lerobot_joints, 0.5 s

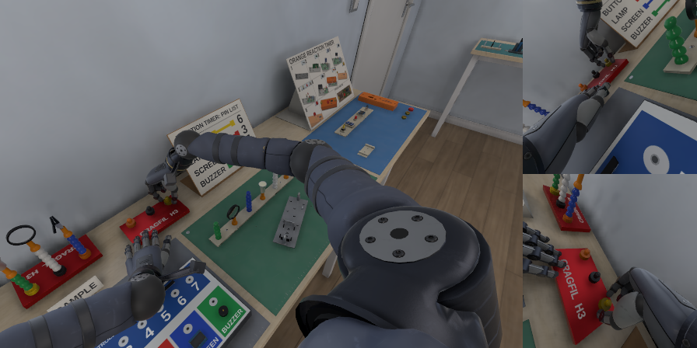R joints 59 44 -65 70 79 -49 -17, 653 -275 31, 0 -1 -100, 82 57 0, 16, tips 18 24 126, 15 67 126, 6 43 74, -10 40 66, -21 39 60. L joints 74 -1 -117 87 18 -60 100, 505 -141 -22, 20 -8 -98, -90 38 -21, 31, tips 56 -104 74, 27 -144 96, 5 -155 100, -18 -145 98, -40 -123 85. Torso joints 665. Base. Head -50 42. Camera 99 -63 603, 48 -56 -67, -76 -65 0
{"right_j1.pos": 58.7, "right_j2.pos": 44.4, "right_j3.pos": -65.3, "right_j4.pos": 70.0, "right_j5.pos": 78.9, "right_j6.pos": -48.5, "right_j7.pos": -17.0, "right_grip.pos": 16, "right_thumb_x.pos": 18.5, "right_thumb_y.pos": 24.3, "right_thumb_z.pos": 125.5, "right_index_x.pos": 15.3, "right_index_y.pos": 66.6, "right_index_z.pos": 125.5, "right_middle_x.pos": 6.3, "right_middle_y.pos": 43.4, "right_middle_z.pos": 74.1, "right_ring_x.pos": -10.0, "right_ring_y.pos": 40.4, "right_ring_z.pos": 66.2, "right_little_x.pos": -21.3, "right_little_y.pos": 39.2, "right_little_z.pos": 59.7, "left_j1.pos": 74.2, "left_j2.pos": -0.6, "left_j3.pos": -116.6, "left_j4.pos": 86.8, "left_j5.pos": 17.9, "left_j6.pos": -60.3, "left_j7.pos": 99.8, "left_grip.pos": 32, "left_thumb_x.pos": 55.8, "left_thumb_y.pos": -103.7, "left_thumb_z.pos": 74.1, "left_index_x.pos": 26.7, "left_index_y.pos": -144.3, "left_index_z.pos": 96.3, "left_middle_x.pos": 4.5, "left_middle_y.pos": -155.0, "left_middle_z.pos": 99.9, "left_ring_x.pos": -17.9, "left_ring_y.pos": -144.7, "left_ring_z.pos": 97.5, "left_little_x.pos": -39.8, "left_little_y.pos": -123.1, "left_little_z.pos": 85.0, "t1.pos": 664.9, "forward.pos": 0.0, "left.pos": 0.0, "turn_left.pos": 0.0, "pan.pos": -49.7, "tilt.pos": 42.4}

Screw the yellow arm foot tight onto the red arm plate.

{"right_j1.pos": 58.1, "right_j2.pos": 44.6, "right_j3.pos": -65.3, "right_j4.pos": 70.2, "right_j5.pos": 79.0, "right_j6.pos": -48.2, "right_j7.pos": -17.0, "right_grip.pos": 12, "right_thumb_x.pos": 15.2, "right_thumb_y.pos": 27.2, "right_thumb_z.pos": 124.4, "right_index_x.pos": 15.3, "right_index_y.pos": 66.3, "right_index_z.pos": 125.5, "right_middle_x.pos": 6.2, "right_middle_y.pos": 43.5, "right_middle_z.pos": 74.2, "right_ring_x.pos": -10.0, "right_ring_y.pos": 40.4, "right_ring_z.pos": 66.3, "right_little_x.pos": -21.3, "right_little_y.pos": 39.1, "right_little_z.pos": 59.8, "left_j1.pos": 74.0, "left_j2.pos": -1.2, "left_j3.pos": -116.7, "left_j4.pos": 83.6, "left_j5.pos": 26.1, "left_j6.pos": -57.1, "left_j7.pos": 95.7, "left_grip.pos": 16, "left_thumb_x.pos": 56.5, "left_thumb_y.pos": -104.2, "left_thumb_z.pos": 74.2, "left_index_x.pos": 26.7, "left_index_y.pos": -142.6, "left_index_z.pos": 97.3, "left_middle_x.pos": 2.1, "left_middle_y.pos": -124.4, "left_middle_z.pos": 123.6, "left_ring_x.pos": -15.9, "left_ring_y.pos": -131.5, "left_ring_z.pos": 110.2, "left_little_x.pos": -39.9, "left_little_y.pos": -123.3, "left_little_z.pos": 84.7, "t1.pos": 663.8, "forward.pos": 0.0, "left.pos": 0.0, "turn_left.pos": 0.0, "pan.pos": -49.7, "tilt.pos": 42.4}
